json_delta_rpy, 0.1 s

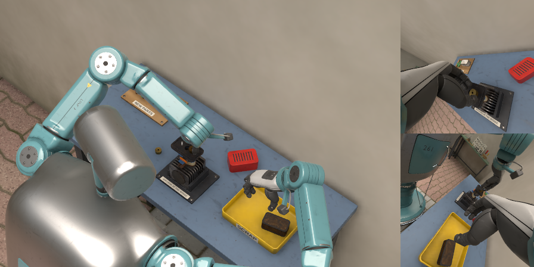R 438 -228 183, 0 1 -100, -1 100 1, 53, tips 15 13 125, 21 81 125, 4 80 126. L 458 33 178, 0 0 -100, -56 -83 0, 26, tips 16 -26 124, 21 -67 125, 4 -67 125. Base. Camera -411 -739 1680, 48 41 -78, 66 -75 1

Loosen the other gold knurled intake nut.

{"left": {"position": {"x": -0.2, "y": -0.6, "z": 0.2}, "rotation": {"roll": 0.1, "pitch": 0.0, "yaw": -11.9}}}
